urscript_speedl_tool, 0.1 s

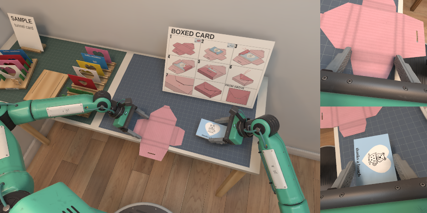R 172 857 383, -65 71 26, 37 0 93, 79. L -134 899 431, 68 71 -21, -29 0 -96, 90. Base. Camera 914, -5 86 51, 100 6 0

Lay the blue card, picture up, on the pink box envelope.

speedl(in_tool([0.123, -0.082, 0.134, 0.05, 0.00, -0.05]), a=5) # right
rq_move(83) # right
speedl(in_tool([0.003, 0.096, -0.005, 0.00, 0.00, 0.00]), a=5) # left
rq_move(51) # left
set_base([0.000, 0.000, 0.00])
